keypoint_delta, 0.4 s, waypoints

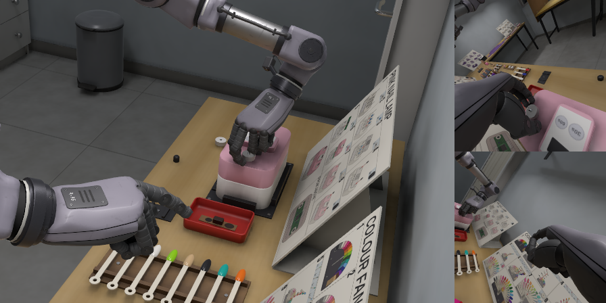R -52 467 527, 44 88 20, 79 -48 37, 0, tips 32 78 95, 26 110 122, 5 41 64, -11 37 59, -27 36 54. L 106 645 1030, 0 100 1, 74 -1 67, 36, tips 15 -21 124, 23 -72 125, 5 -73 125, -11 -40 64, -27 -38 58. Base. Camera 759, 5 53 85, 100 -10 0

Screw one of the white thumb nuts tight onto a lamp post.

R500500500500500500500500500t500501500i500500500m500500500r500500500l500500500 L500500501491501498507500495t500499500i500500500m500501500r500500501l500500501 B500500500
